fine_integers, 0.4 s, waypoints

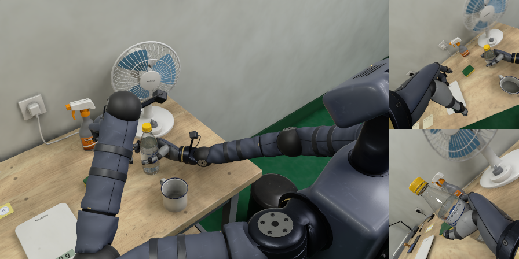R 705 151 945, 21 98 -4, 98 -21 0, 72, tips 15 3 124, 21 90 125, 4 90 125, -12 91 122, -28 93 108. L 531 302 1201, 0 0 -100, -100 0 0, 72, tips 15 12 123, 16 -105 124, 6 -44 75, -10 -40 66, -22 -39 60. Camera -119 570 1849, 59 -47 -66, -62 -78 0
70471,15058,94461,-13920,-11263,-13442,7162,1505,337,12435,2100,8989,12533,411,9008,12518,-1237,9112,12158,-2779,9287,10792,53147,30155,120066,22208,-22205,0,7205,1515,1231,12299,1560,-10549,12381,612,-4400,7483,-1016,-3994,6643,-2169,-3886,5978

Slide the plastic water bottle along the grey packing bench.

70462,15053,94462,-13923,-11256,-13442,5688,1507,1089,12436,2096,8141,12531,414,8187,12519,-1234,8287,12156,-2779,9592,10649,53130,30163,120072,22212,-22206,2,7198,1509,1202,12308,1574,-10567,12421,664,-4325,7507,-1023,-4001,6639,-2108,-3887,6022
